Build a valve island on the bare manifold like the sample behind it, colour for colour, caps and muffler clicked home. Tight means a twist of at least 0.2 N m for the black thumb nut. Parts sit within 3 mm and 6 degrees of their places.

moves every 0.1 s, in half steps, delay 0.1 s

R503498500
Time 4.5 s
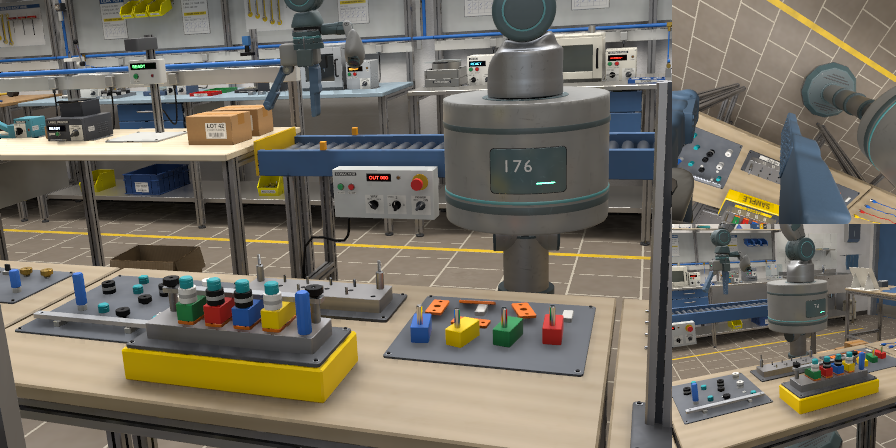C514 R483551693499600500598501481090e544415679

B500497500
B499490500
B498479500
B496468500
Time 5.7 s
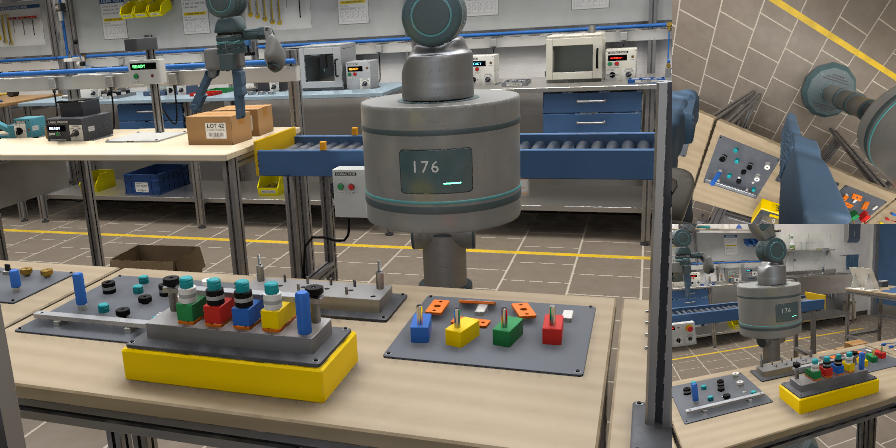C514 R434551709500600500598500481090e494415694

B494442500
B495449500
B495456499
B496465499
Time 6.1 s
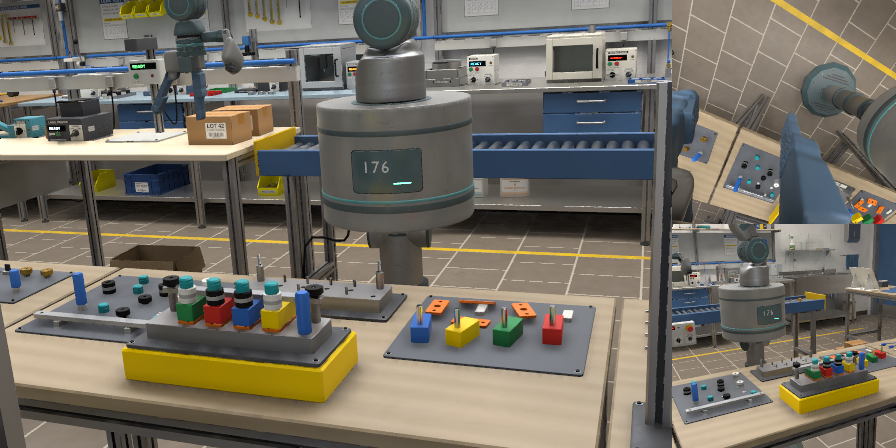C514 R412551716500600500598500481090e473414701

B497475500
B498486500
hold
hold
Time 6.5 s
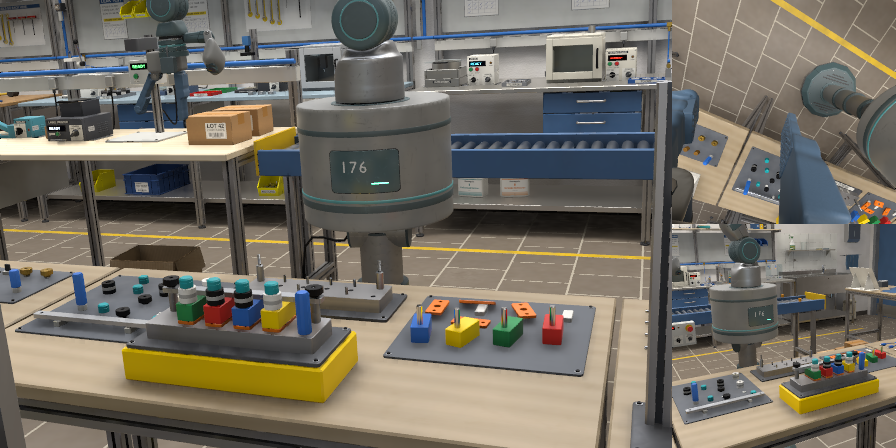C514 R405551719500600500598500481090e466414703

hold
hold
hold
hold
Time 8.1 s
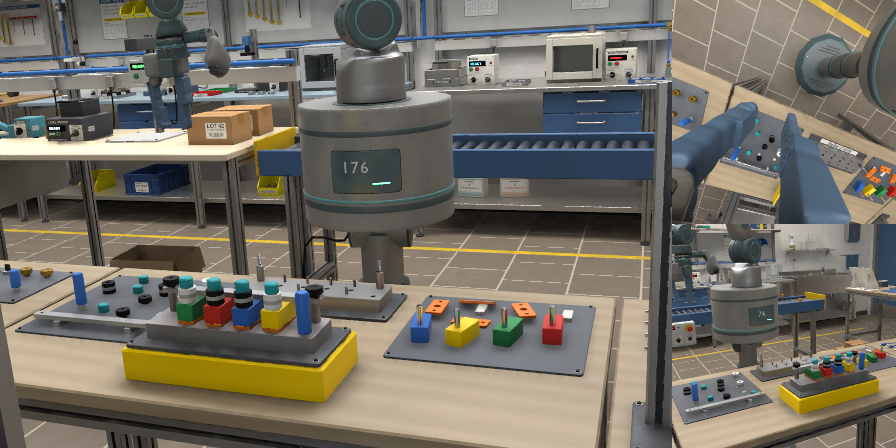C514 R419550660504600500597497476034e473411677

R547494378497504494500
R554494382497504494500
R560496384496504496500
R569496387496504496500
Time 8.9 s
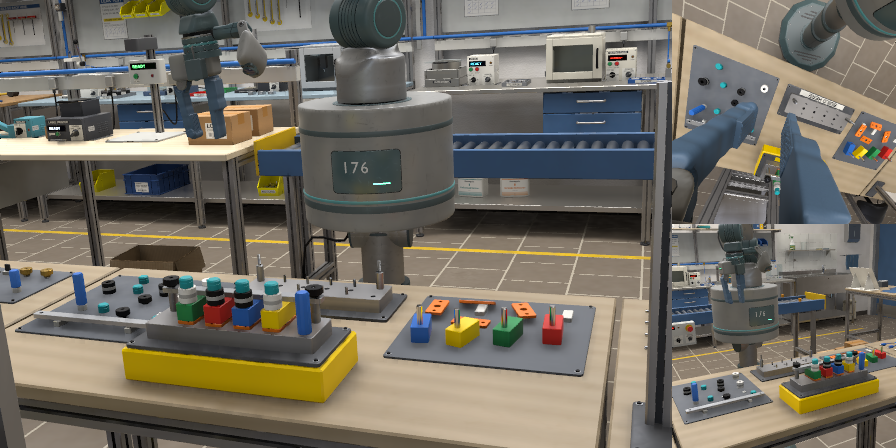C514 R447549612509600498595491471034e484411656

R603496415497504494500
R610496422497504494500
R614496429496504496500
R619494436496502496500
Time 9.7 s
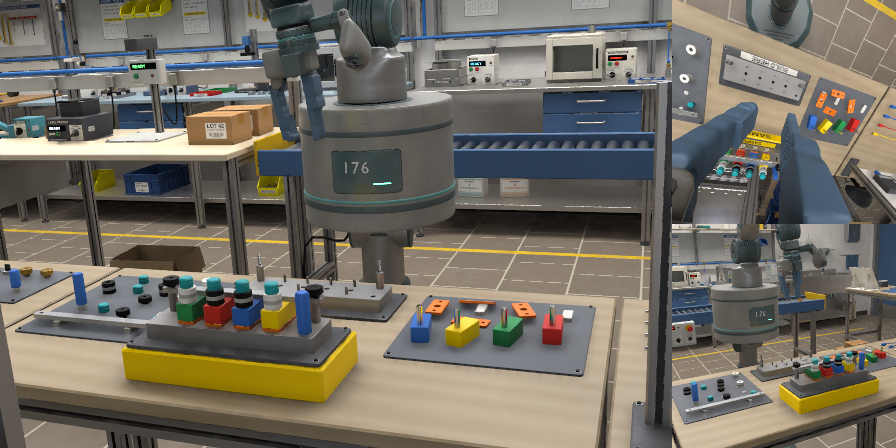C514 R496548582513599495593486466034e504411644

R627496451497504494500
R625496452497502494500
R624496454497502494500
R613496457497502494500
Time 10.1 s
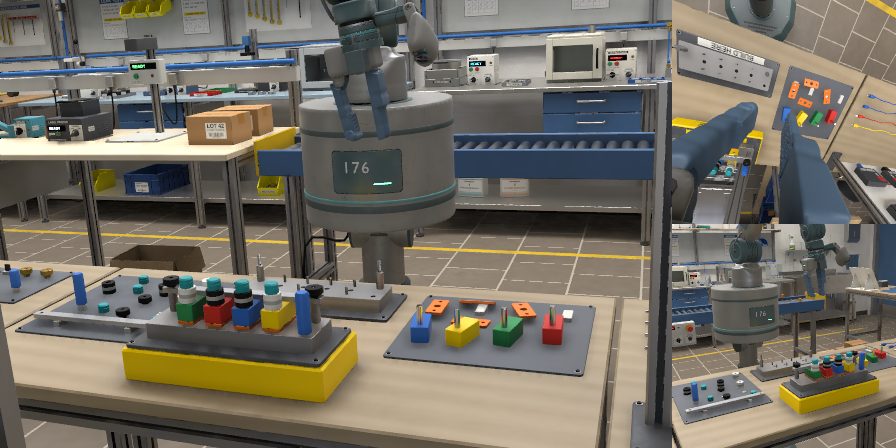C514 R522548572516599494592483464034e515413639

R596496463
R571496473
R547496481
R524496492
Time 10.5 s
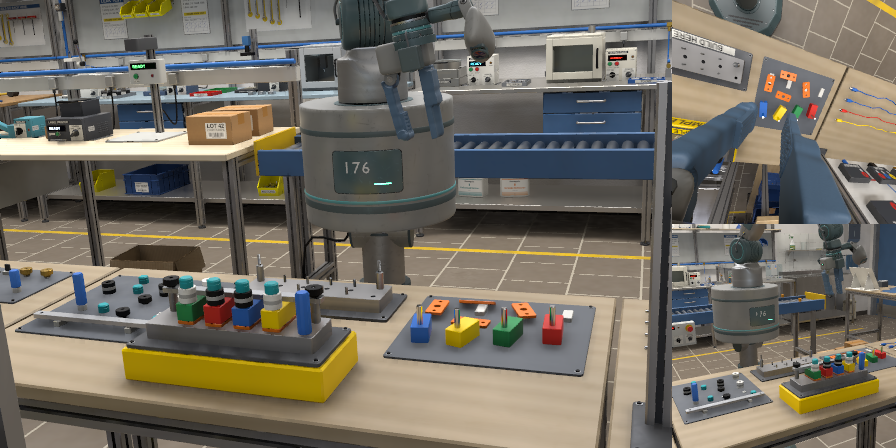C514 R539548566517598494592482464034e522415636

hold
R497496503499502499500
hold
hold
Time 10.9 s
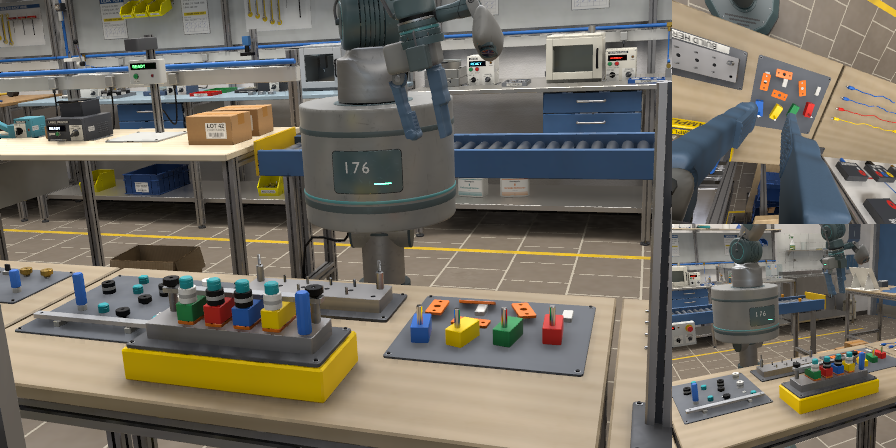C514 R540547565517598493591481463034e522415636

hold
hold
hold
R499496504
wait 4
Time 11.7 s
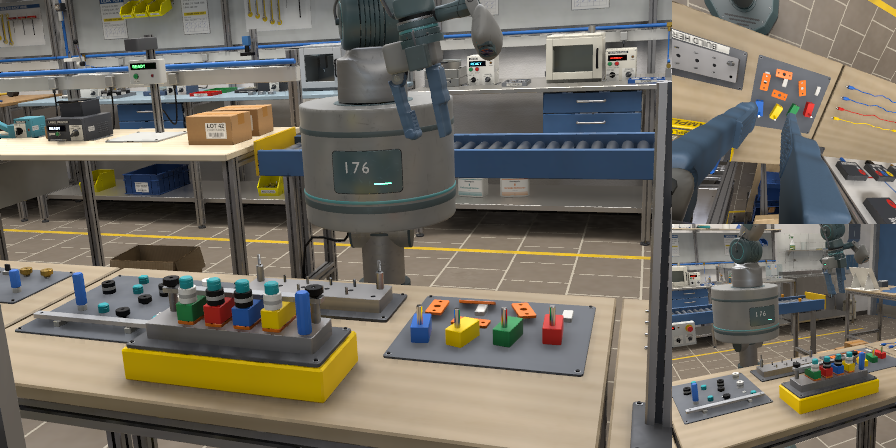C514 R540547565517598493591481463034e522415636

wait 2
R497500503
R497506503e498510496
R497514503e498520496
R500524503e500530497
R500530503e500538497
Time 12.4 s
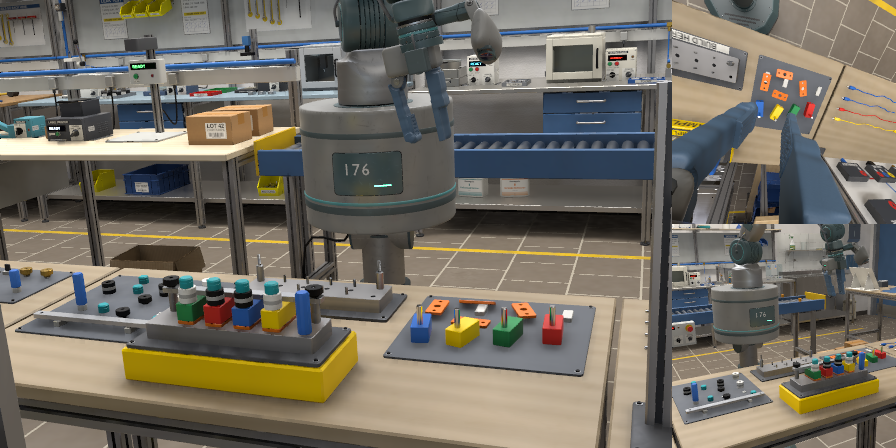C514 R539550565517598493591481463034e522419636

R500538503e498544496
R499546501e500548492
R499550501e500548489
R499542501e498544493
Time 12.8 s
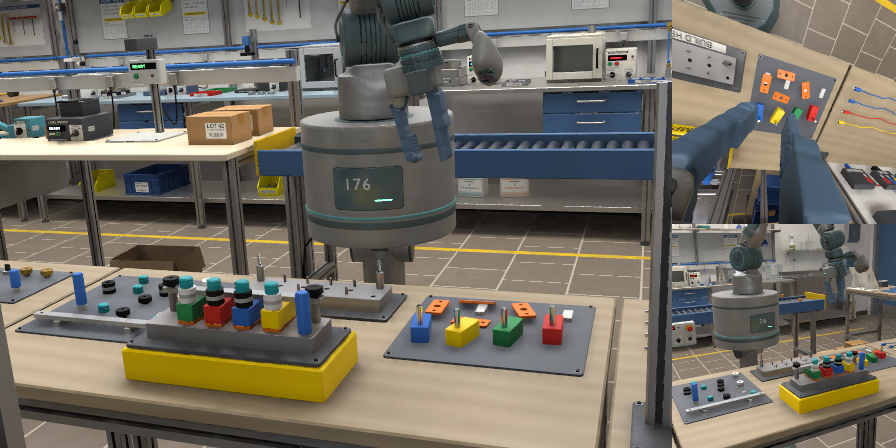C514 R539560565517598493591481463034e522428635

R499536504e498542496
R499536504e498542496
R499536501e498542496
R499536501e500542497
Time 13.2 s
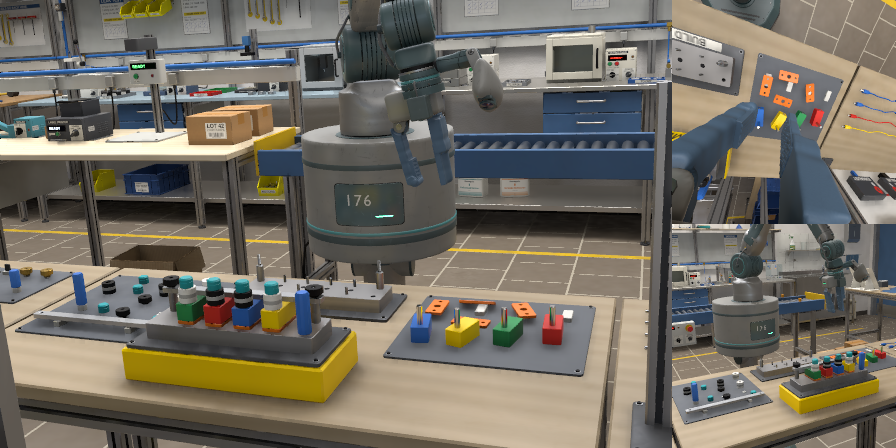C514 R539569566517598493591481463034e522436635

R499538501e498544496
R500538503e500544497
R500540503e498544496
R499538504e498544496
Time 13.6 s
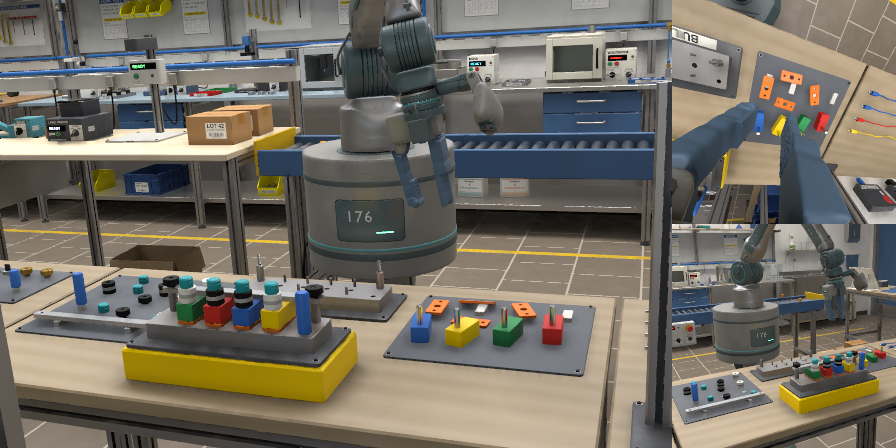C514 R540577565517598493591481463034e522445635

R497536503e500542497
R499534501e499542499
R499538501e498544496
R499538501e498544496
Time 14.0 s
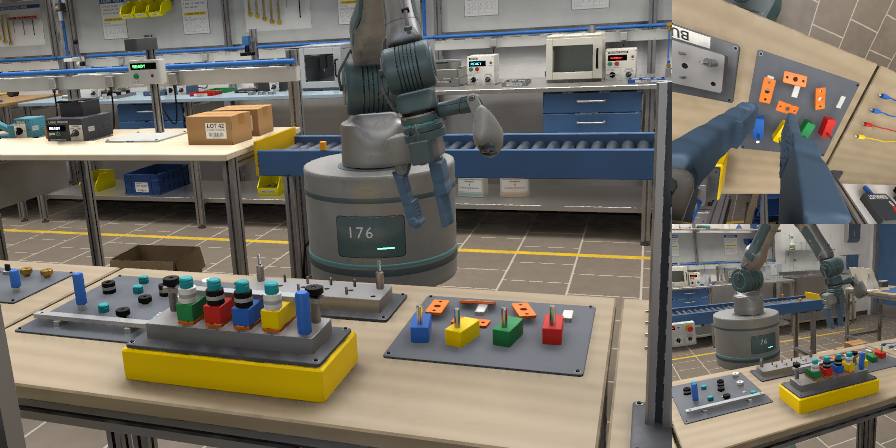C514 R539586565517598493591481463034e522454635

R499540501e498544496
R500540503e498544496
R500538503e500544497
R500538503e500544497
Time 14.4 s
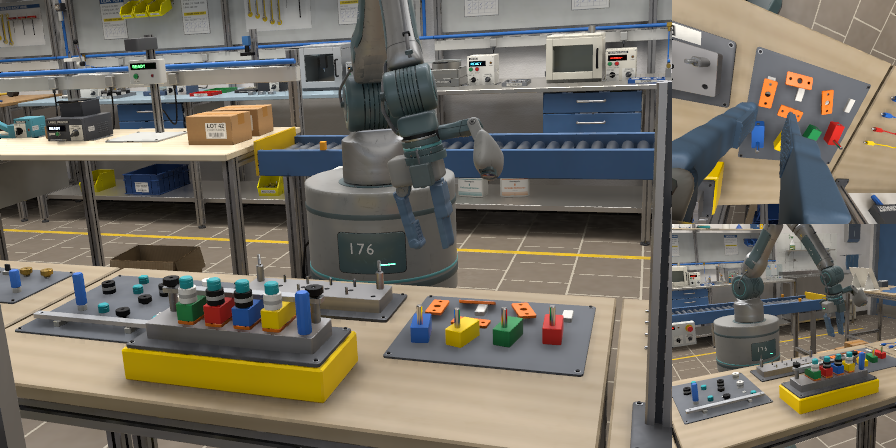C514 R539595565517598493591481463034e522463635

R499538501e500544497
R499538501e498544496
R499538501e498544496
R500538503e500544497
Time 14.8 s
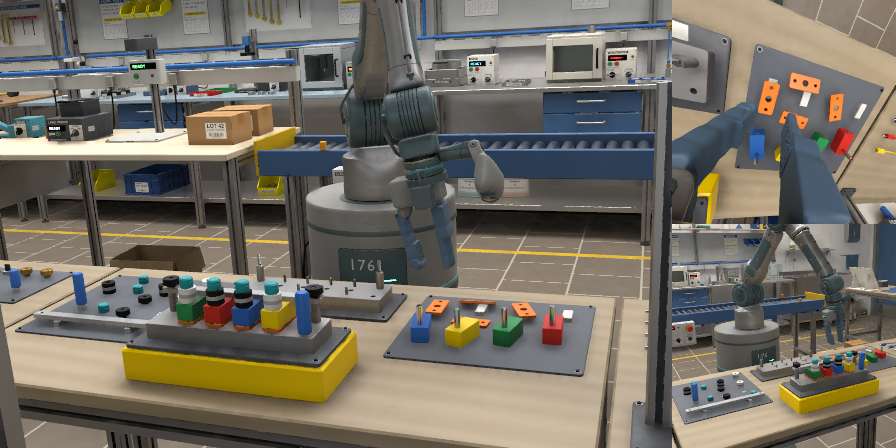C514 R539604565517598493591481463034e522472635

R499540504e500544497
R497536503e499542499
R499530501e499540501
R500520500e499534504
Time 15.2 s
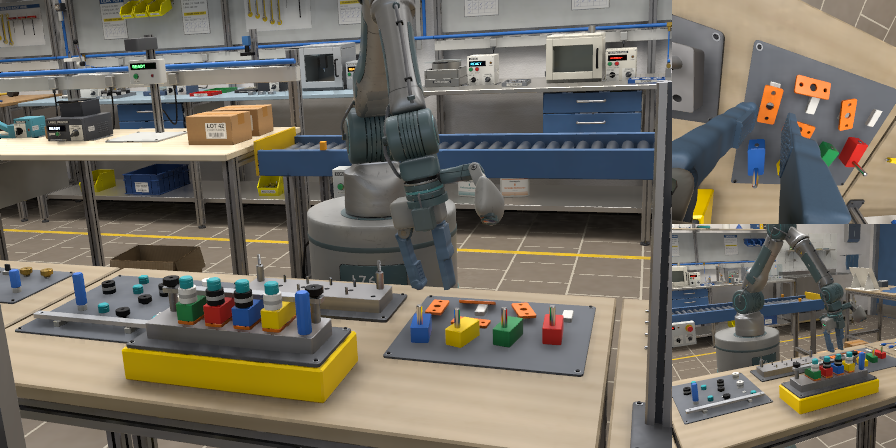C514 R539612565517598493591481463034e522480635

R500512503e499522501
hold
hold
hold
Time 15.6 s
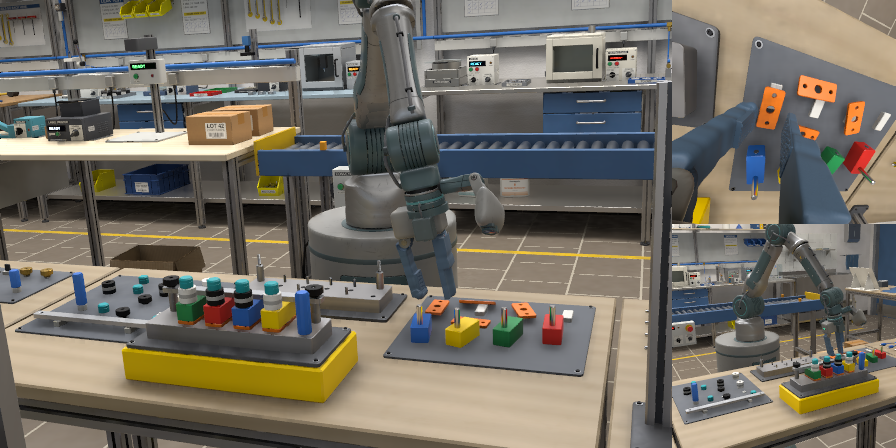C514 R539614566517598493591481463034e522483636

R499500501
hold
hold
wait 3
R499512501500498500500
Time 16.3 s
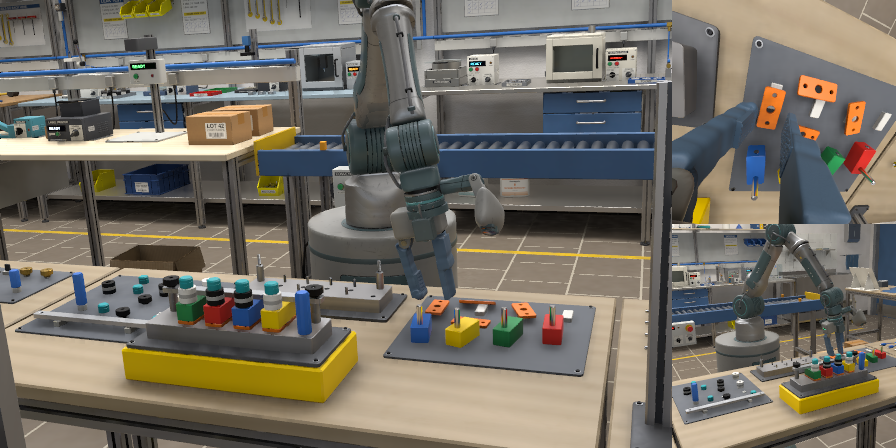C514 R539615565517598493591481463034e522483636

R497528500
R496530499501498499500
R497522500
R497510503499500499500
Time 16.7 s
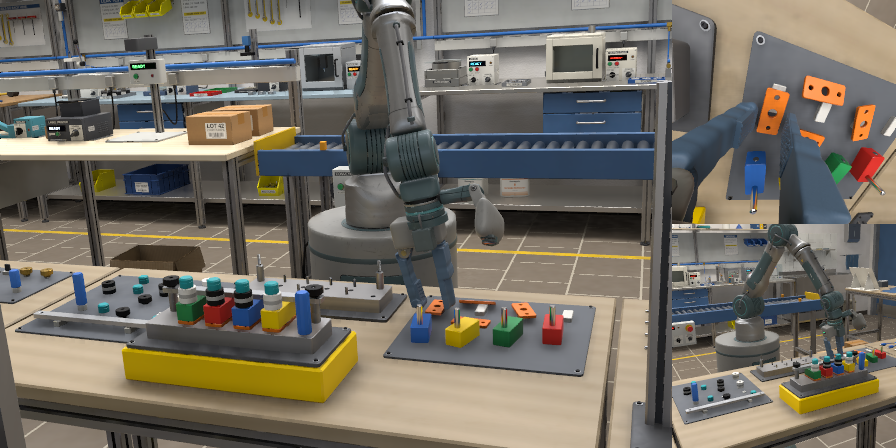C514 R539620565518598494592481464034e522486632

R499502504
hold
hold
hold
hold
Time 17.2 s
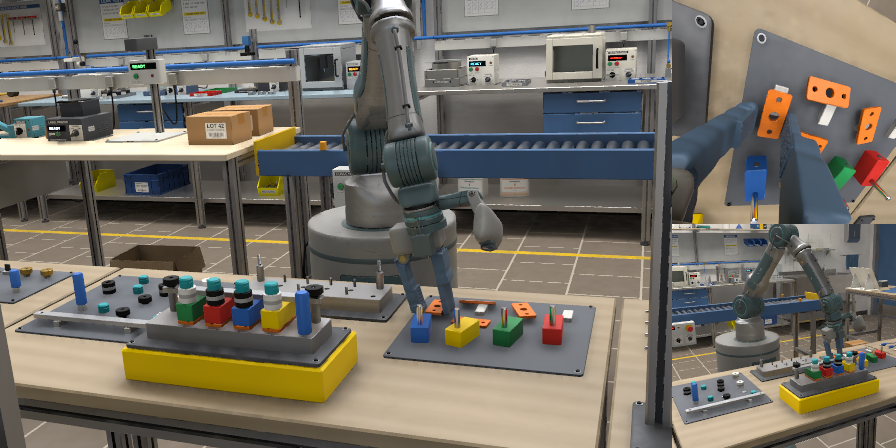C514 R539621565518598493591481464034e522486632

R500498503500500500485
hold
hold
hold
R499486501
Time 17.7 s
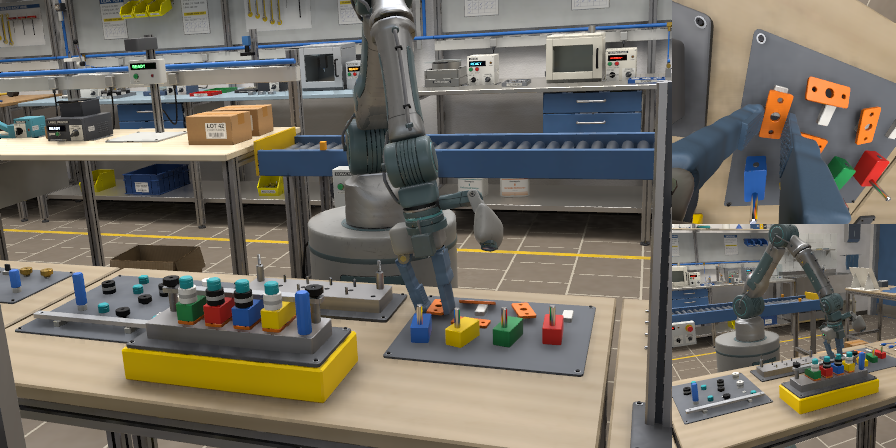C514 R539621565518598493591481464026e522486632

R496466502500500500492
R486442506
R474424514
R453424525500498500500
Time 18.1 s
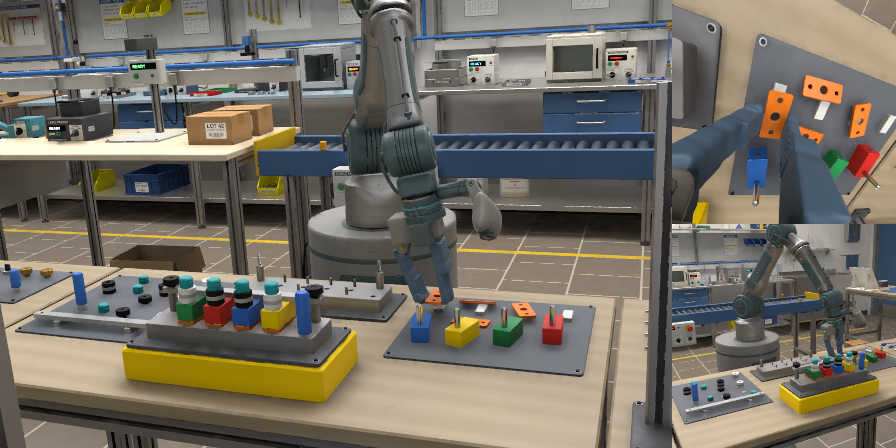C514 R537613566518598493591481464026e520481639

R431438534
R413454542
R402464548
R402480548501498501500
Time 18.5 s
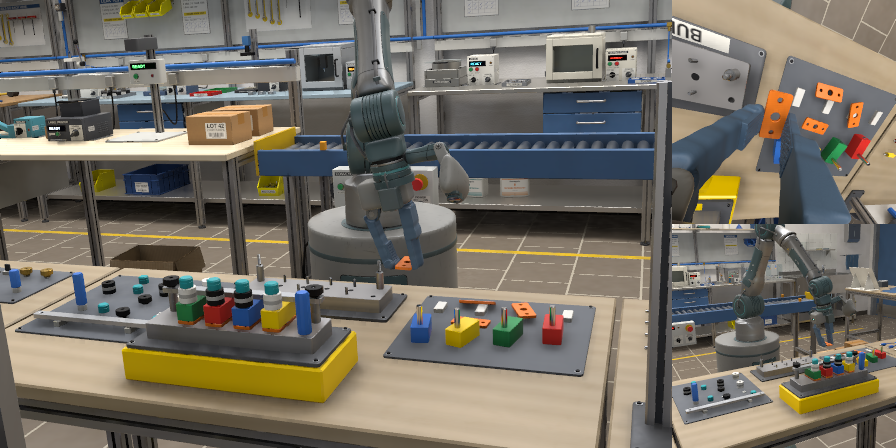C514 R522601573519598493592480465026e514475651

R413498545
R432520535
R453544525
R472554515
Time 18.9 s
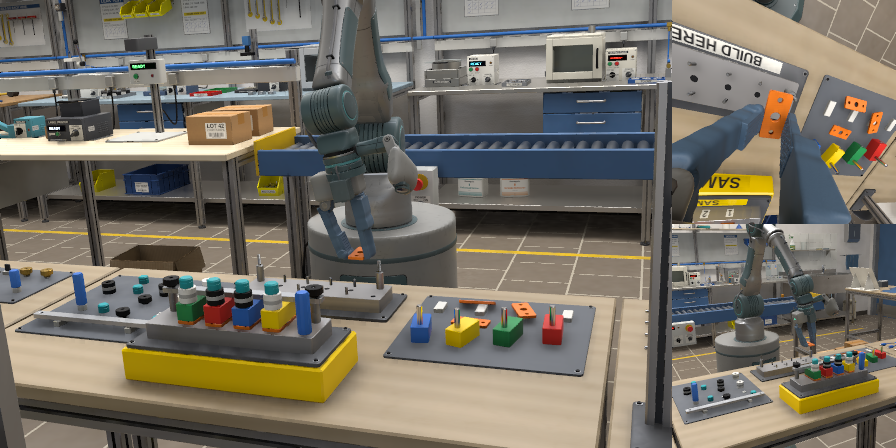C514 R505602581519598493592480466026e508475652

R488546508
R499528504
hold
R501500501
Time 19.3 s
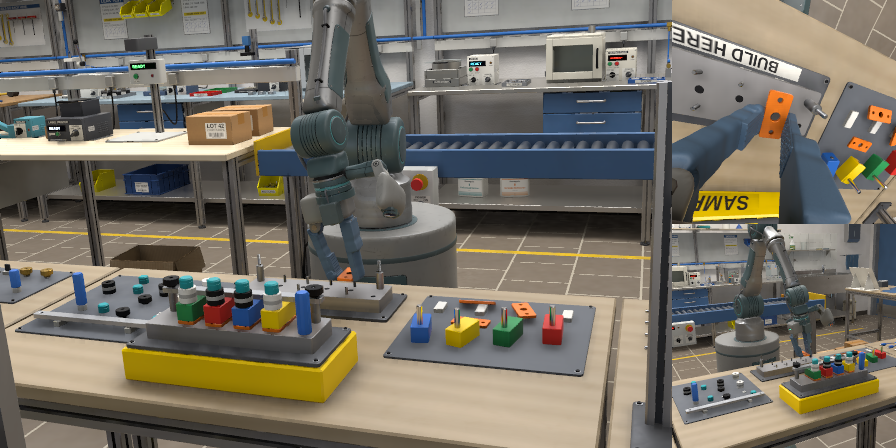C514 R502611582518598494592481466026e507477648

hold
hold
hold
hold
R501498501
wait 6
R500498503500500497500
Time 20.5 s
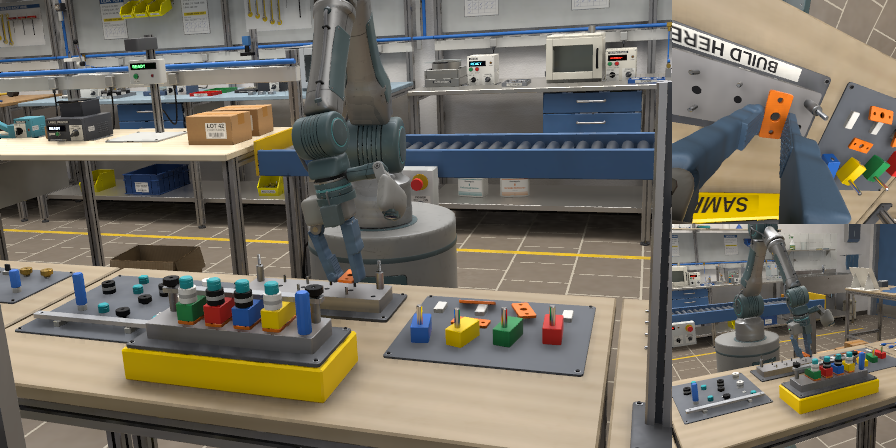C514 R502611582518598494592481466026e507477648

R500500503498500496500
R499502504498500496500
R500506503
R500510503
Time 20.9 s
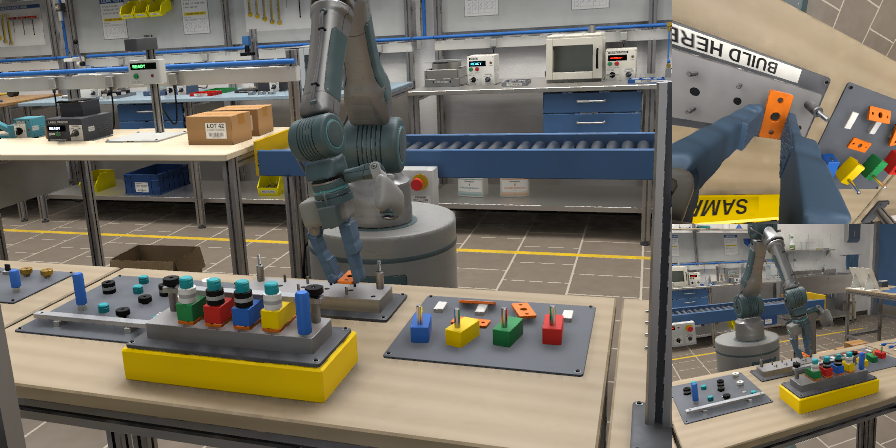C514 R502612583520598493592478466026e506477647

R501510501
R501510501
R501510501
R501510501
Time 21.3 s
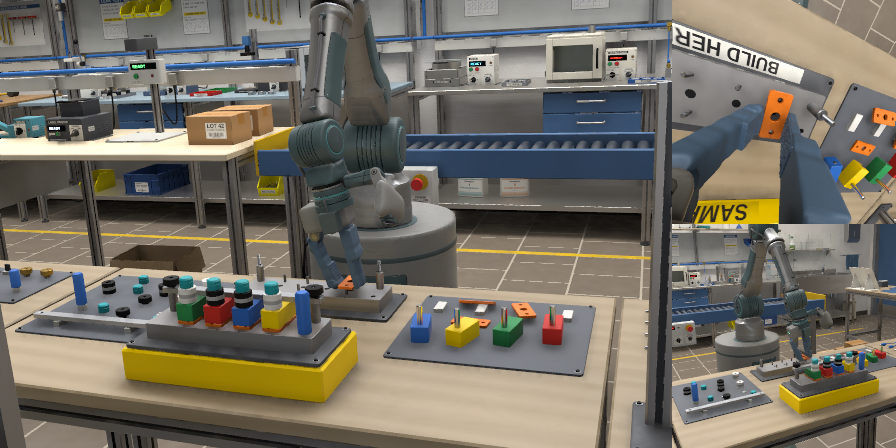C514 R502614583520598493592479466026e505478646

R501510501
R501506501
R501502501
hold
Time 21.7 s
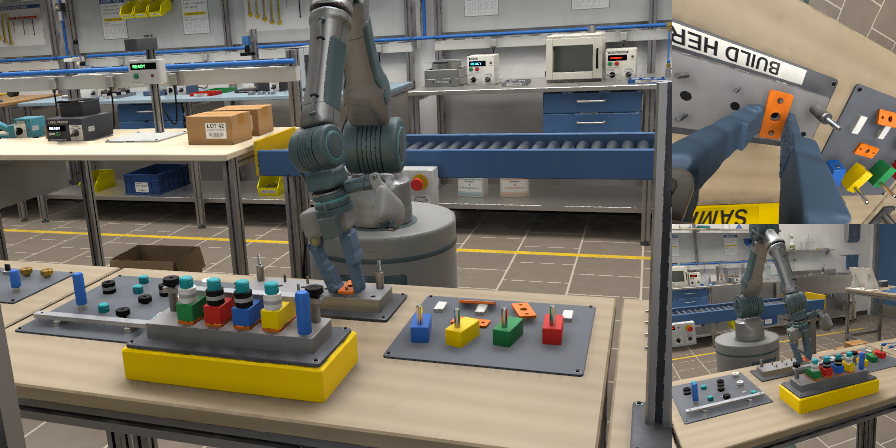C514 R502616582520598493592479466026e505479644

hold
R501498501500500500500
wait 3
R501498501500500500510
R501498501500500500507
hold
hold
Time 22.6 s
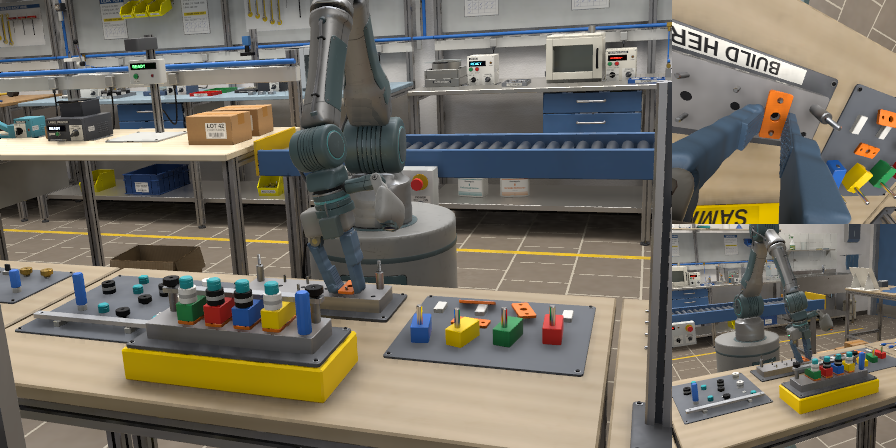C514 R502615582520598493592479466031e505479645

hold
hold
R499494501
R501474501
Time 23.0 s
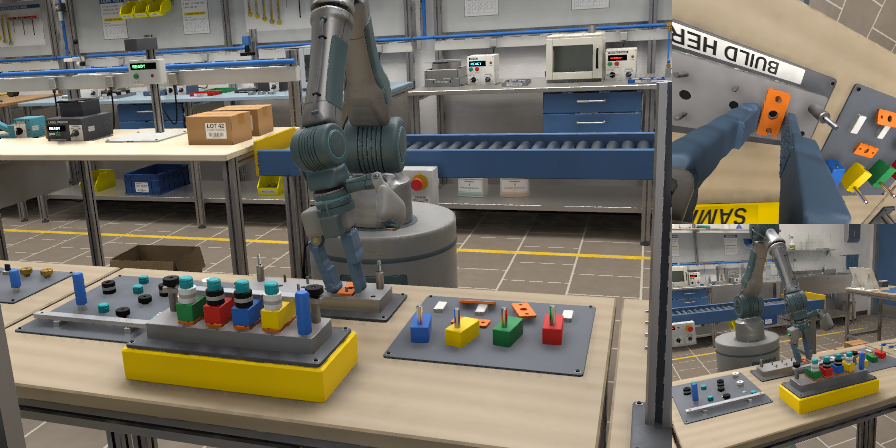C514 R502615582520598493592479466033e505479645

R506448500
R514424497500504500500
R525414490500512500500
R537420483500522500500
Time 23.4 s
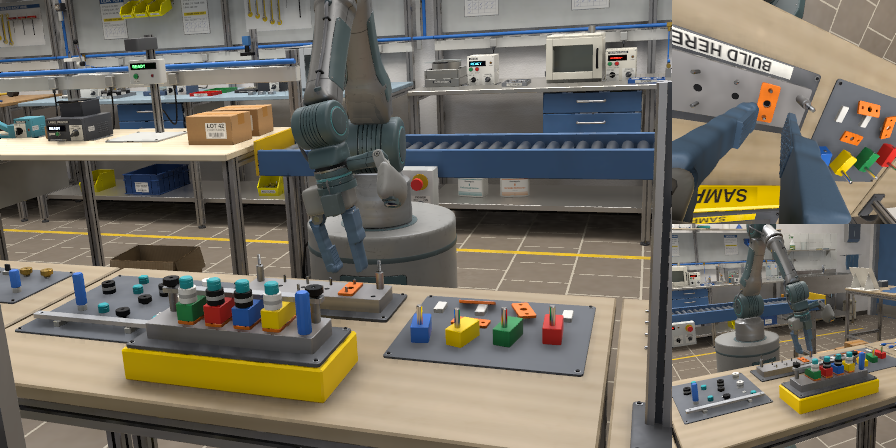C514 R505601581519598492590479462033e509474654

R551434474501530501500
R567452469503536503500
R582468461502540504500
R596482455500546503500
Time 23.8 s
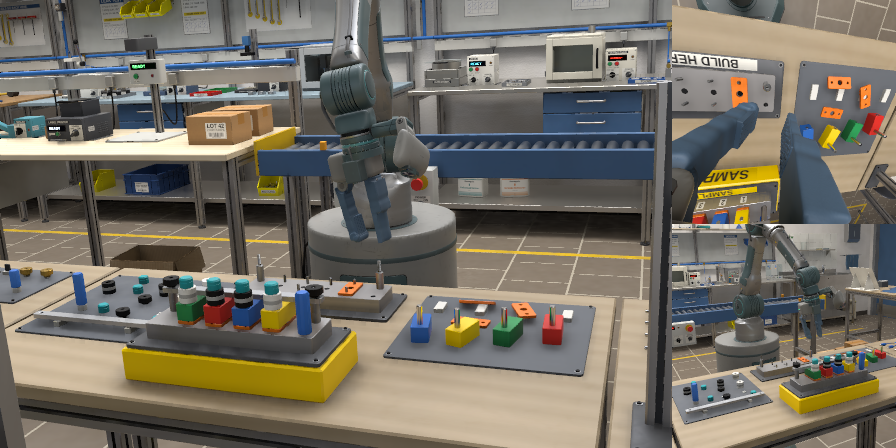C514 R519590575515598489578482440033e515472659

R604492452501550501500
R610498452501552501500
R611502450501552501500
R610502452501552501500
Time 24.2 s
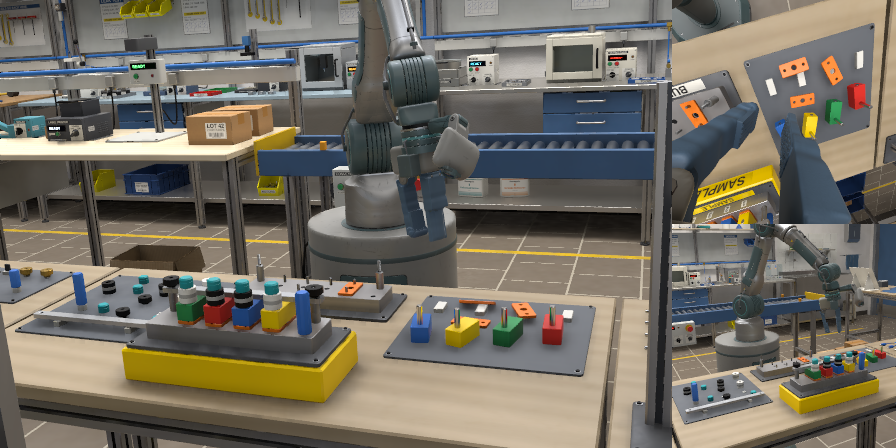C514 R542590564508599487551485415033e524475651

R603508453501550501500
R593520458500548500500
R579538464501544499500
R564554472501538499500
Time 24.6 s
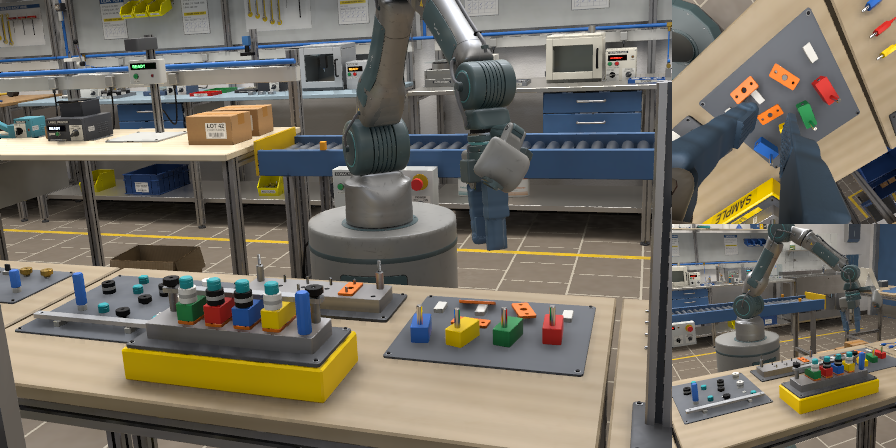C514 R563595554502599487519487403033e535482640

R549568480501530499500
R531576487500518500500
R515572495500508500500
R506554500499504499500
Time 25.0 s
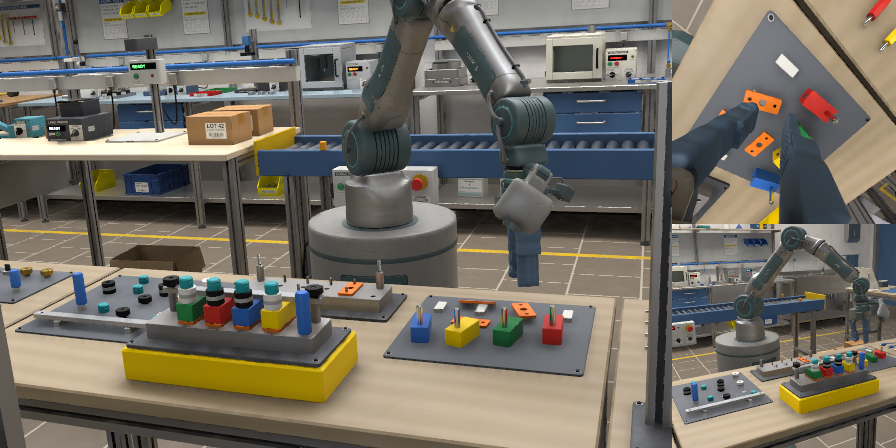C514 R571610551500599489504489401033e542490630

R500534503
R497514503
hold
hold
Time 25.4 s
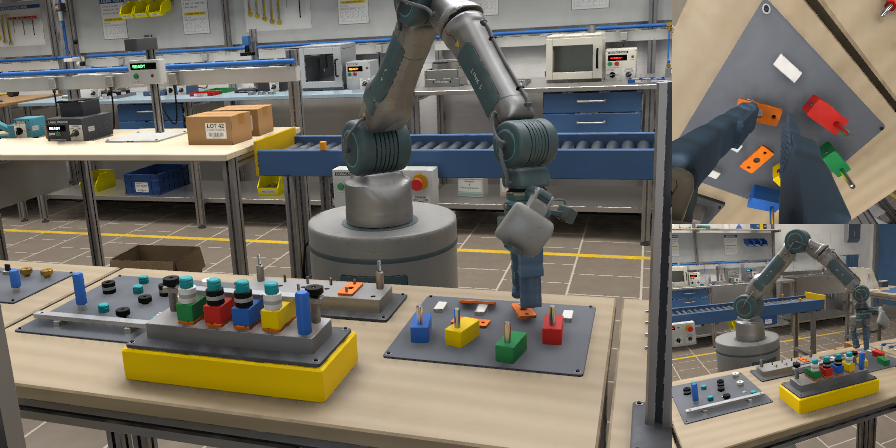C514 R571615551500599488503488401033e543492628

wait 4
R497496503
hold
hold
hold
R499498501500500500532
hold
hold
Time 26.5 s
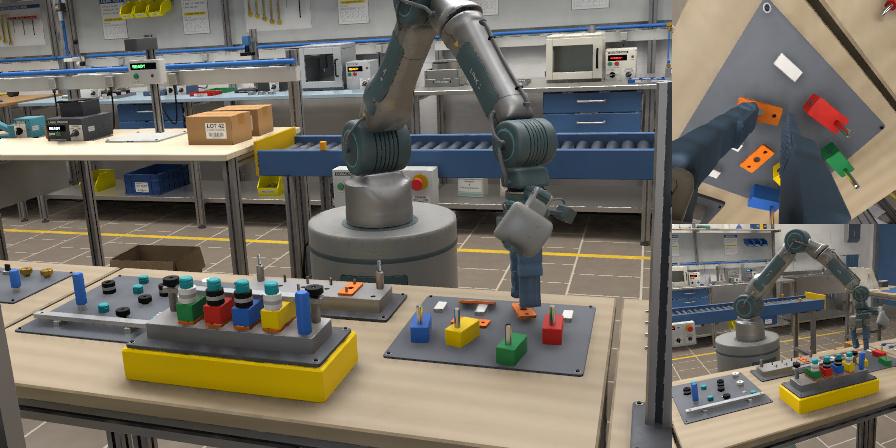C514 R571615551500599488503488401033e543492628

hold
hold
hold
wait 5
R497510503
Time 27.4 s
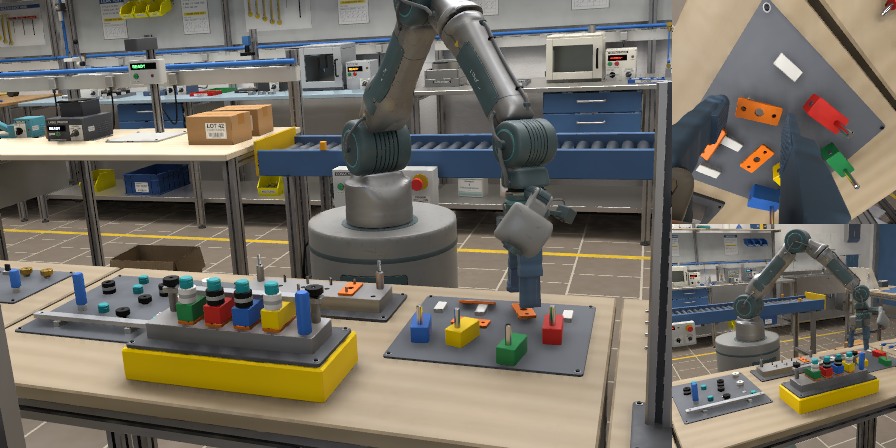C514 R571615551500599488503488401065e542492628

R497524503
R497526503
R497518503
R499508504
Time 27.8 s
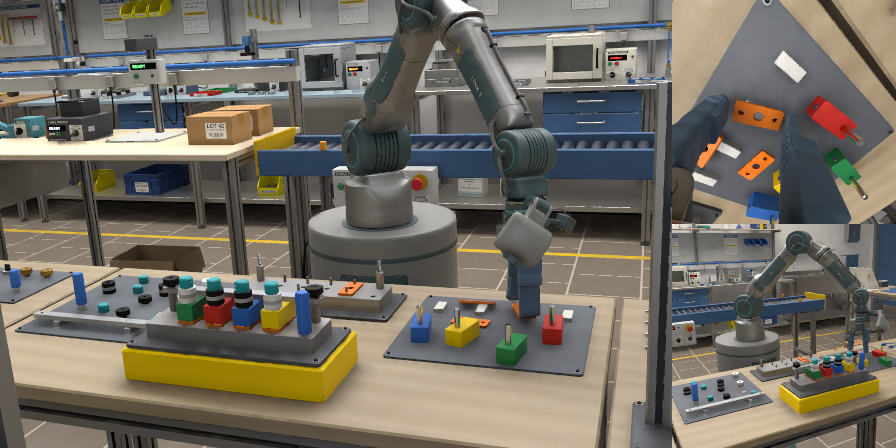C514 R570620551500599488503488401065e543494626

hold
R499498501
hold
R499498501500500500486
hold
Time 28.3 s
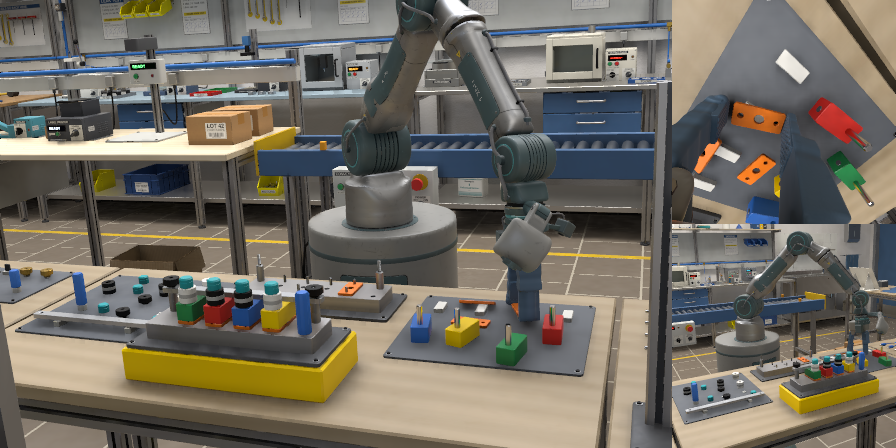C514 R570621551500599488503488401065e543494626

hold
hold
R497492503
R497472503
